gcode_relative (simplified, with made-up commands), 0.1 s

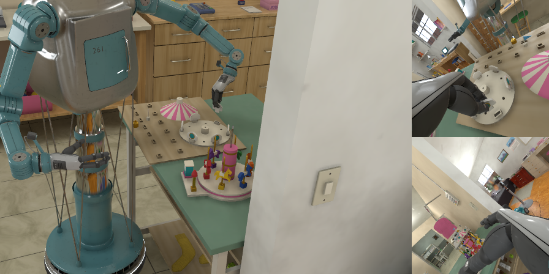R 348 -286 242, 6 100 6, 100 -6 -2, 96, tips 15 -12 123, 21 106 124, 4 106 125. L 301 480 115, -1 -2 -100, -10 100 -2, 1, tips 15 -39 125, 21 -54 127, 4 -56 125. Base. Camera 1391 -1194 1084, -49 72 -50, 80 59 7

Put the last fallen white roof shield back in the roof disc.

T2 G91 G1 X0.0 Y0.0 Z0.0 A0.0 B0.0 C0.0 S0.2
M100 (base) 0.3 0.2 -0.4
